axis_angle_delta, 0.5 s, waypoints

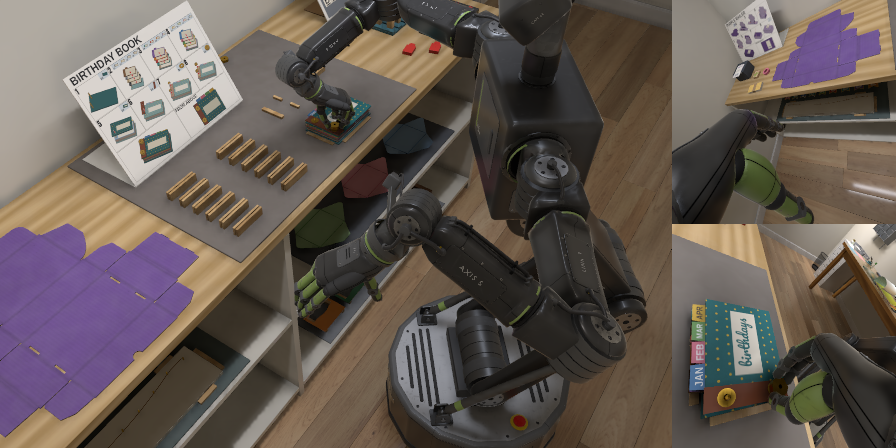R 394 -354 860, 0 -1 -100, -95 -30 0, 16, tips 17 32 124, 24 62 125, 6 64 125, -10 41 57, -22 42 51. L 402 390 1098, 0 0 -100, -100 0 0, 96, tips 15 12 123, 21 -106 124, 4 -106 125, -13 -107 122, -28 -104 102. Base. Camera 415 1070 1990, -1 -69 -73, -100 3 -2

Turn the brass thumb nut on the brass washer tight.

right position: -0.2 0.0 -0.1; rotation: 0.01 -0.01 -1.00 66.7; gripper: 0.1; thumb: -0.2 1.3 -0.4; index: -0.1 -0.6 -0.2; middle: -0.1 -0.7 -0.3; ring: 0.0 0.1 -0.1; little: 0.1 -0.1 0.0
left position: 0.0 0.0 0.0; rotation: -0.74 -0.67 -0.11 0.1
base: 0.0 0.0 0.0
